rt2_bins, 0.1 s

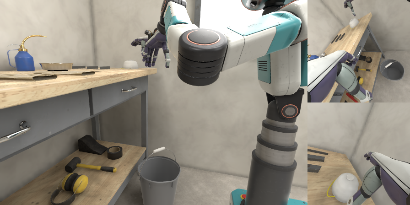R 793 -369 1002, 54 2 -84, 71 -55 44, 93, tips 15 -37 105, 21 131 99, 4 132 103, -13 133 99, -32 124 76. L 506 78 919, -1 0 -100, -77 64 0, 93, tips 15 10 122, 21 -103 119, 4 -105 123, -13 -106 119, -28 -101 98. Camera 311 804 932, 28 -93 -23, -96 -29 1

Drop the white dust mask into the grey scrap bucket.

0 128 128 128 128 128 128 0 128 128 128 128 128 128 128 128 128 128 128 128 128 128 128 128 128 121 128 128 128 0 128 128 128 128 128 128 128 128 128 128 128 128 128 128 128
